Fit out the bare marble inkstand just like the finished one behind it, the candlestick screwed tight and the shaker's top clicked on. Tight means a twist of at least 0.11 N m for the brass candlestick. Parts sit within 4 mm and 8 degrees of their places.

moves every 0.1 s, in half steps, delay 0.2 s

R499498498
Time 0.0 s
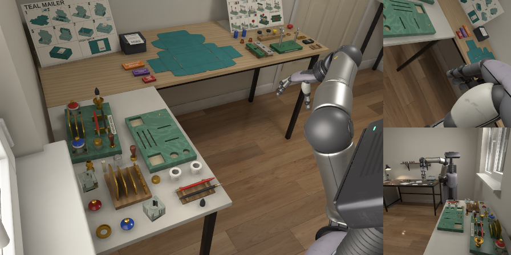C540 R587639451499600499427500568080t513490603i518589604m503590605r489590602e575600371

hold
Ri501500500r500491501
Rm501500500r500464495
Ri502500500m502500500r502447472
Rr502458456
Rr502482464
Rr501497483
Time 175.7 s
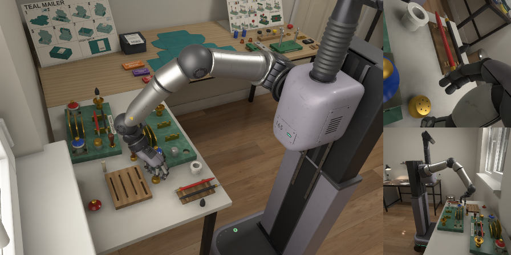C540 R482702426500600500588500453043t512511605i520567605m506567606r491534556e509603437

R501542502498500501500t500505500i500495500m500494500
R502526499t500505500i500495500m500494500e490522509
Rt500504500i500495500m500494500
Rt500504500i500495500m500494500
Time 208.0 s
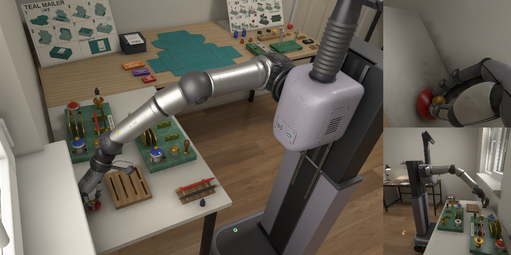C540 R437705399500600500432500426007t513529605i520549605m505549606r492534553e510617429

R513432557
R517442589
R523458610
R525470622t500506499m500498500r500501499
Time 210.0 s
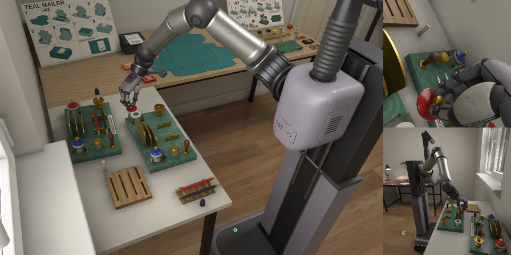C540 R455679493500600500432500426007t513529605i520549606m505549606r492535550e512587480

Rt499505499
hold
R502498499
hold
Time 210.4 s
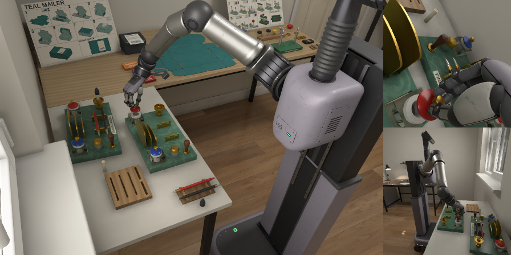C540 R456686497500600500432500426007t512529605i520549606m505549606r492535550e511590482

R502500499
R503508501
R504518501
R504520501
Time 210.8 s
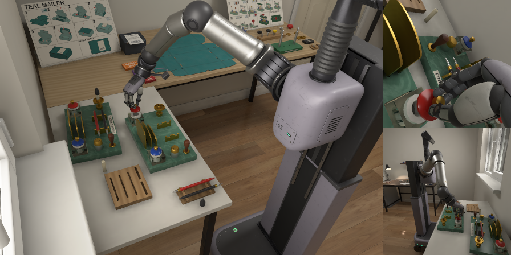C540 R456686497500600500432500426007t512529605i520549606m505549606r492535550e511591482

R504516499
R502514499
R502514499t501506498m500497498
R502512499
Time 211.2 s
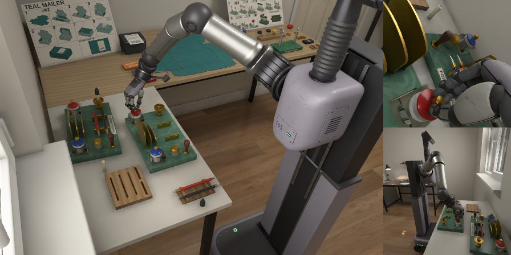C540 R457690498500600500432500426007t512529605i520549606m505549606r492535550e510593483

hold
hold
hold
hold
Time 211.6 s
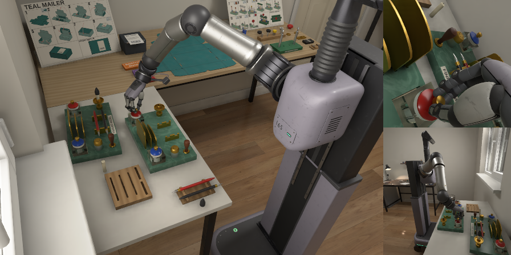C540 R457692498500600500432500426007t512529605i520549606m505549605r492535550e509594484

hold
R501498497
hold
hold
R501498497t500503499i500498499m500499499
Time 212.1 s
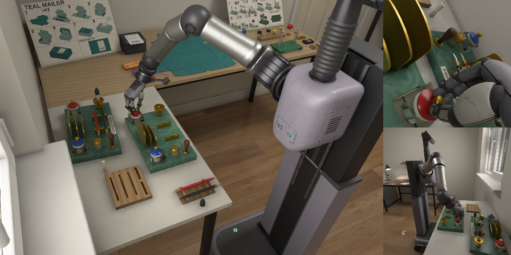C540 R457692498500600500432500426007t512529605i520549606m505549605r492535550e509594484

Rt500501500i500499500m500499500
Rt500499500i500502500m500502500
Rt500497500i500503500m500503500
Rt500496500i500504500m500504500
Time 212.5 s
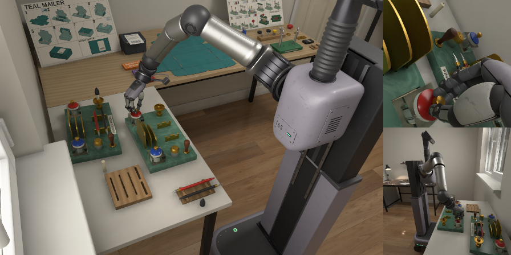C540 R457692497500600500432500426008t512528605i520549606m505550605r492535550e509594484

Rt500493500i500508500m500507500r500500501
Rt501495500i500506500m500505500r500499503
Rr500499504
hold
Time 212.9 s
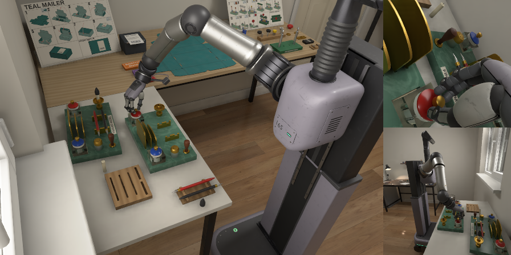C540 R457692497500600500432500426020t512523605i520555606m505556605r492535551e509594484

Rr500500502
hold
Rr500500501
R501480497
R500448494
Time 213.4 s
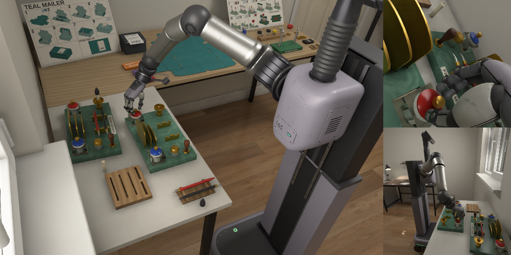C540 R457692497500600500432500426024t513521605i520557606m505557605r492534555e509594484

R492440467
R481462426500500500500
R471492392e494488447
R464508377e491498444
